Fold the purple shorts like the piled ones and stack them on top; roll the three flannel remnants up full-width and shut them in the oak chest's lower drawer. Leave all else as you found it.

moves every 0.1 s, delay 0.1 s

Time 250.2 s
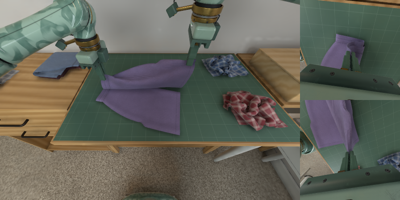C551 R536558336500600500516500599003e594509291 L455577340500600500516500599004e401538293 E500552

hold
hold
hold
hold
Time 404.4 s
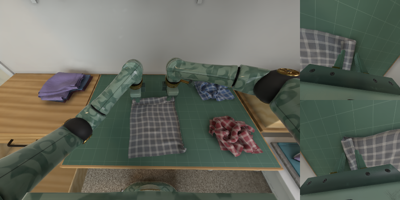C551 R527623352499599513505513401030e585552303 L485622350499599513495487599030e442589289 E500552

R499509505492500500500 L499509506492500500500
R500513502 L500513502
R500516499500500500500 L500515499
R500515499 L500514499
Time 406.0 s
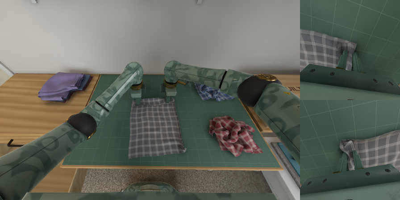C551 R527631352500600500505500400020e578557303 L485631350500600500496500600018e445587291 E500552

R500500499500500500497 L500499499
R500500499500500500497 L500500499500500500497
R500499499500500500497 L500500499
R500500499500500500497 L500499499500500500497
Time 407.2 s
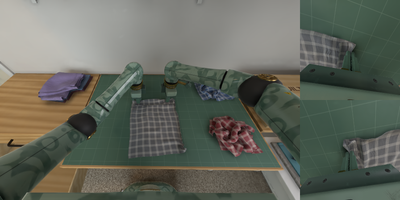C551 R527631352500600500505500400002e579557303 L485631350500600500496500600002e445587291 E500552

hold
L500500500
hold
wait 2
R500498499506500500500 L500498499507500500500
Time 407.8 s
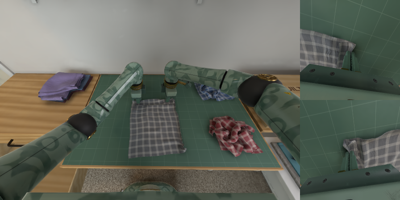C551 R527631352500600500505500400002e579557303 L485631349500600500495500600002e445587291 E500552

R500497498513500500500 L500497498513500500500
R500496497516500500500e522494496 L500496496516500500500
R500495497516500501500 L500495497516500501500
R500495497516500501500 L500496497516500501500
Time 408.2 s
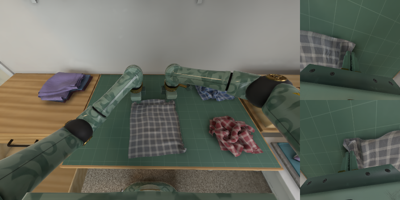C551 R527630351500599515505515401002e585556302 L485630349500599515495485599002e440592287 E500552

R500495497516500501500 L501496497516500501500
R500497497516500501500 L501497496515500501500
R500498496516500501500 L501497496516500500500
R501498496516500501500 L500498496516500500500
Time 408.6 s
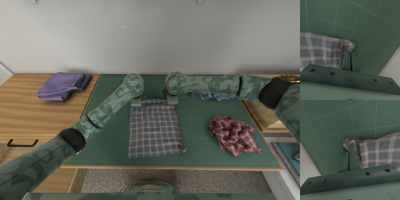C551 R527628350498593537505537407002e591556300 L485628348498593537496463593002e435596281 E500552

R501498495516500500500 L500498495516500501500
R501498496516500500500 L500498495516500501500
R500498496516500501500 L501498495516500501500
R500498496514500501500 L500499495514501500500
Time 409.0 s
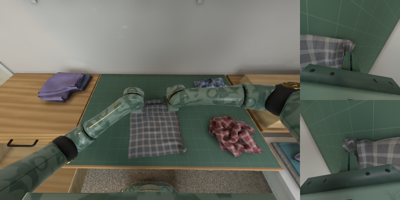C551 R527628348497582558504558418002e595560297 L485627346497582558496442582002e429600275 E500552

R500499495513500500500 L501499496512501500500
R500500495512500500500 L500500496512500500500
R500500496511500500500 L500500496511500501500
R500500497507500500500 L500500496507500500500
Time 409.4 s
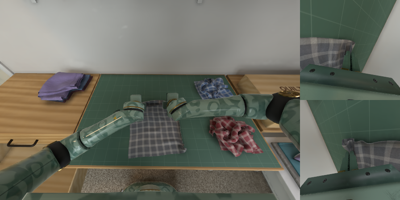C551 R527627346497569572504572431002e597565294 L485627344497569572497428569002e424602271 E500552

R500500499 L500500498503500500500
hold
hold
hold
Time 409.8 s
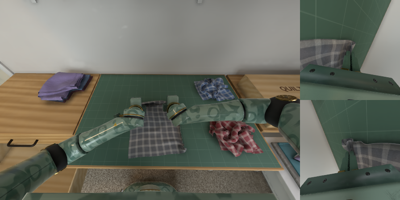C551 R527627346496564576503576436002e597567293 L485627344497564577497423564002e423602270 E500552

hold
hold
L499499500
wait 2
L500500500
hold
R500498497502500500500 L500498497501500500500
R501496493503500500500 L501496493503500500500
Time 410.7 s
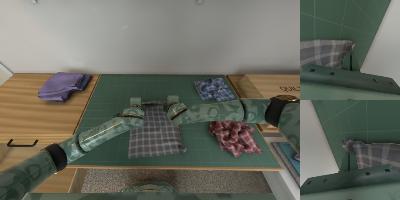C551 R527627346496565576503576436002e597567293 L485627344497564576497423564002e423602270 E500552

R501497489504500500500e502502497 L501497489503500500500
R501501488 L501500487
R500503490 L500503490
R500502495 L500502495
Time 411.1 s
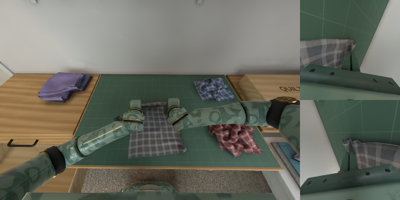C551 R528627342496561579503579439002e598569292 L485626340497562578497422562002e422603267 E500552

hold
R500500499
hold
R500499499500500500510 L500499499501500500510
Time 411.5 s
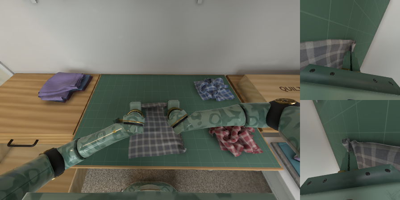C551 R528628341496561579503579439002e598569291 L485627339497562578497422562002e422604267 E500552

R500498500 L500498499
R500496498499500500500 L500496497500500500500
R501496493498500500500 L500494494498500500500
R501493491498500500500 L501492491497500500500
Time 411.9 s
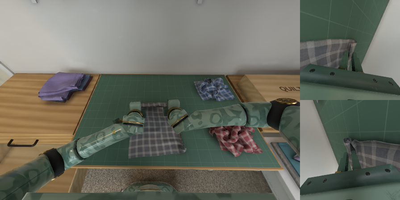C551 R528626340496562578503579438012e598569291 L485626338497562579497421562012e422604266 E500552

R501492489498500500500 L501492489
R501492489497500500500 L500492489498500500500
R500492489 L500492490498500500500
R500493493495500500504 L500493493495499500504
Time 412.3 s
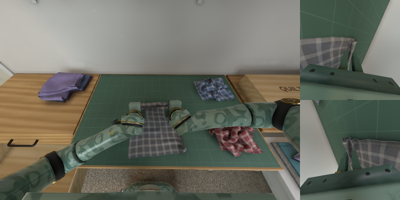C551 R528623336496565576503576435012e600568290 L485623334497565576497424565012e423605264 E500552

R500494498489501499500 L500494498489499500500
R500494503485500499505 L501494502485500500505
R499494504484500499500 L500494504484500499500e521499509
R500495503484500499505 L500494504484500499504
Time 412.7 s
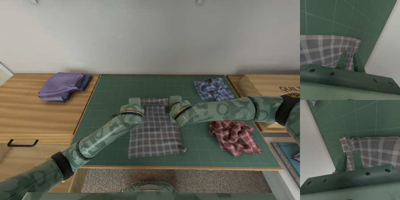C551 R528621335497576565504565424021e601565292 L485620333497576565497435576021e428606264 E500552

R499494502484500500500e496480509 L500494503484500499500
R499493503484500500504e496481509 L500494503484500500505
R500493503483500499500 L500493503484499500500
R500495501487500499500 L500495502488500500500
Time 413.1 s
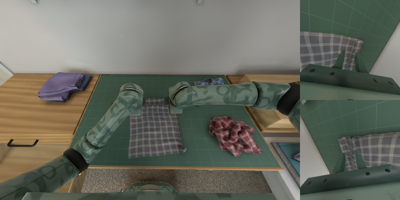C551 R528619337498589546504546411030e599557296 L485618335498589545496455589030e439606268 E500552

R500496500494500500500 L500497500494500500500
R500499499
hold
R500500500
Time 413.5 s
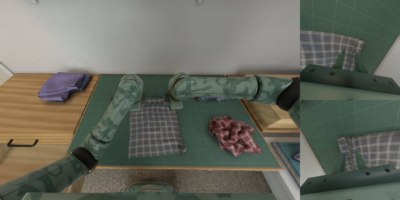C551 R528617337498593538504538407030e598554297 L485617335498593537496463593030e446605269 E500552

R499501503498500500500 L500501503498500500500
R499503508493500500500 L499503509494500499500
R499505512490500500500 L499505514491500499500
R499506514490500500500 L499506516490500500500
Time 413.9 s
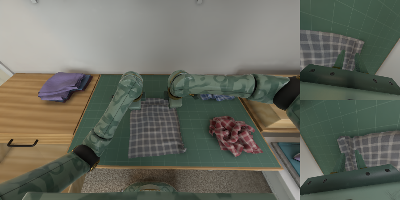C551 R528619339499595532505532405030e597554298 L485618338499595532495468595030e447604271 E500552

R499506513490500500500 L499506515490500500500
R500505512490500499500 L499505515490500499500
R500505513490500499500 L499505515490500499500
R499505514490500500500 L499505516490500500500
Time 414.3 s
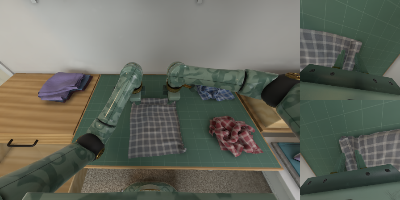C551 R528621345500599517505517402030e591554300 L485621344500599517495483598030e451598278 E500552

R499506513489500500500 L499505516490500500500
R500506513490500499500 L499505515490499499500
R500507510492500499500 L498507511492500499500
R500511505 L499511506
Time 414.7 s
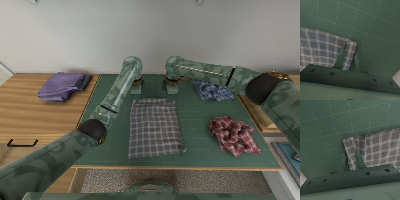C551 R527624351500600502505502400030e583555303 L485624350500600501495499600030e454590287 E500552

R500515500 L500515501500500500500
R500516499 L500516499
R500512500 L500512499
R500506500 L500506500
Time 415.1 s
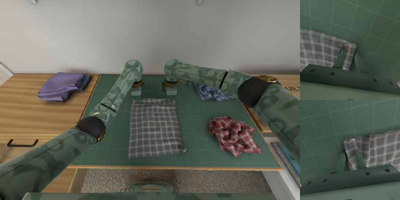C551 R527630351500600500505500400030e579558303 L485630351500600500495500600030e453588288 E500552

hold
hold
hold
R500500498500500500497 L500500498500500500497
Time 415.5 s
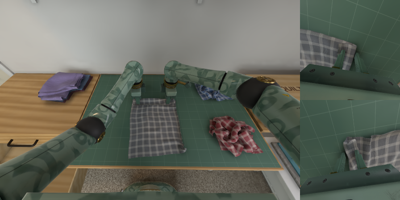C551 R527631351500600500505500400030e579559303 L485631351500600500495500600030e452589288 E500552

R500500496 L500499496
R500500495500500500497 L500499495500500500497
R500500495500500500497 L500500495
R500500495500500500497 L500500495500500500497
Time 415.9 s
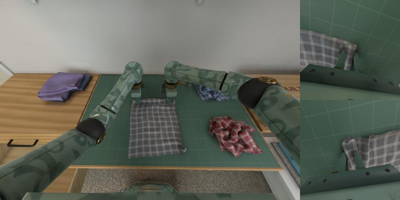C551 R527631350500600500505500400024e579559303 L485631350500600500495500600024e452590287 E500552

R500500495500500500497 L500499495
R500500496500500500497 L501499496500500500497
R500500498500500500497
R500500500500500500497 L500500500500500500497
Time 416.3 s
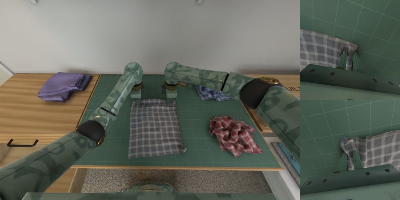C551 R527631349500600500505500400018e581559302 L485630349500600500495500600018e452591286 E500552

R500500500500500500497
R500500499500500500497 L500499499500500500497
R500500498500500500497
L500500499500500500497
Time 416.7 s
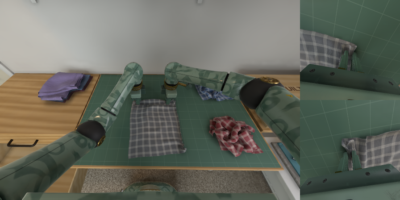C551 R527631348500600500505500400012e581559302 L485630348500600500495500600013e452591286 E500552

R500500499500500500497
L500500499500500500497
R500500500500500500497
L500500499500500500497
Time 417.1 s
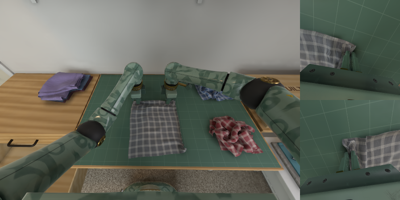C551 R527631348500600500505500400003e581559302 L485630348500600500495500600005e452591286 E500552

R500500499500500500497 L499500500
hold
hold
R500500500500500500507
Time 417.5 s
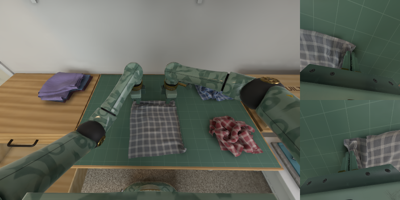C551 R527631348500600500505500400002e581559302 L485630348500600500495500600002e452591286 E500552

L500500500500500500507
hold
hold
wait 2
R501496501504500500500 L499496501504500501500
